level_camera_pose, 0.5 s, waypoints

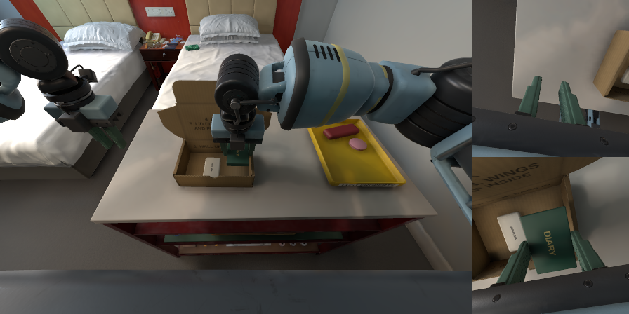R 6 339 290, 1 99 17, 100 -1 -3, 58. L -311 300 283, 1 100 0, 100 -1 -2, 26. Base. Head 0 52. Camera 1273, 0 78 62, 100 0 0
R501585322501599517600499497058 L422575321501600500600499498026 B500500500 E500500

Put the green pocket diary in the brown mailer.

R480596325501598518600500497053 E501500
